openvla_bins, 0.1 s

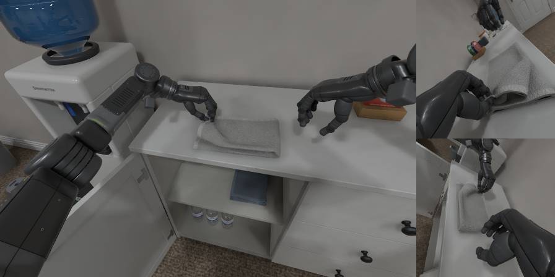R 247 -30 461, -1 68 73, -71 -52 47, 30, tips 15 24 124, 21 69 126, 4 69 125, -13 70 121, -28 72 109. L 0 -66 649, 44 65 62, -90 32 30, 0, tips 18 -43 122, 23 -58 126, 4 -53 124, -13 -50 122, -28 -52 109. Camera 789, -6 -73 -68

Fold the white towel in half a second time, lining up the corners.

128 128 128 128 128 128 80 128 128 128 128 128 128 128 128 128 128 128 128 128 128 128 128 128 128 128 128 128 0 128 128 128 128 128 128 128 128 128 128 128 128 128 128 128
